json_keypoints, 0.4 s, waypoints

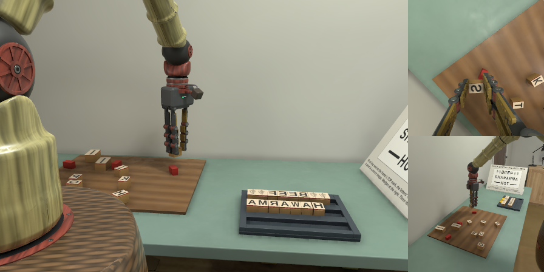R 657 -268 92, 1 1 -100, -66 75 0, 33. Base. Camera -392 -195 386, 96 -14 -25, -14 -99 0
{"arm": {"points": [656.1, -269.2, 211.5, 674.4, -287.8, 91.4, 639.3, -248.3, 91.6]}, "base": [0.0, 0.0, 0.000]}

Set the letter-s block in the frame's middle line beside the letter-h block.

{"arm": {"points": [546.5, -372.5, 210.9, 563.0, -384.9, 90.7, 528.4, -357.8, 91.2]}, "base": [0.2, 0.2, 0.000]}
